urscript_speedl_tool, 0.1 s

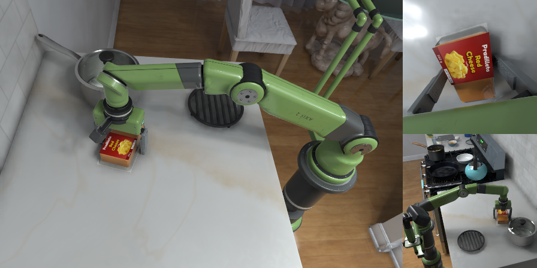R -118 666 447, 0 100 -1, -98 0 19, 104. Camera 1595, 11 79 60, 99 -14 0

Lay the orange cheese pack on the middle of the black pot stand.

speedl(in_tool([0.000, 0.000, 0.000, 0.00, 0.00, 0.00]), a=5)
rq_move(13)
